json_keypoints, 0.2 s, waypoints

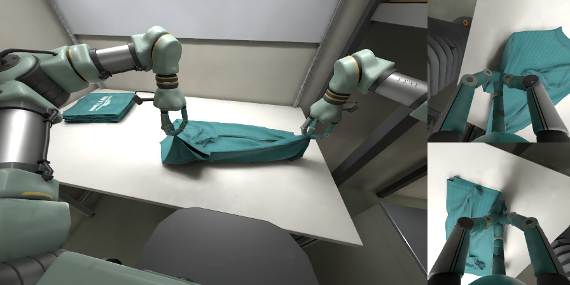R 581 -271 137, 4 0 -100, -97 23 -4, 1, tips 0 -10 144, 8 4 143, -7 3 142. L 449 219 185, -19 0 -98, 56 82 -11, 0, tips 0 7 142, 7 0 142, -4 -3 143. Base. Camera 107 16 501, 70 14 -70, 19 -98 0
{"right": {"points": [576.8, -271.2, 257.2, 591.7, -273.6, 137.7, 570.9, -268.7, 136.9], "thumb": [0.0, -9.6, 143.6], "index": [7.9, 3.6, 142.7], "middle": [-7.0, 3.5, 142.0]}, "left": {"points": [471.2, 219.1, 302.5, 454.4, 227.5, 183.6, 443.1, 211.1, 185.7], "thumb": [0.0, 6.6, 142.0], "index": [7.0, 0.0, 141.6], "middle": [-4.2, -3.1, 142.7]}, "base": [0.0, 0.0, 0.000]}

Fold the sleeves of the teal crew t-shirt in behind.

{"right": {"points": [592.9, -269.6, 261.1, 628.1, -277.1, 144.5, 587.5, -262.3, 139.4], "thumb": [0.0, 13.2, 127.7], "index": [-20.1, -12.1, 117.8], "middle": [20.8, -11.4, 118.1]}, "left": {"points": [485.3, 218.4, 315.1, 481.0, 237.4, 194.5, 454.9, 199.7, 198.3], "thumb": [0.0, -13.1, 127.8], "index": [-20.6, 12.3, 118.2], "middle": [22.3, 13.1, 116.7]}, "base": [-0.1, 0.1, 0.000]}
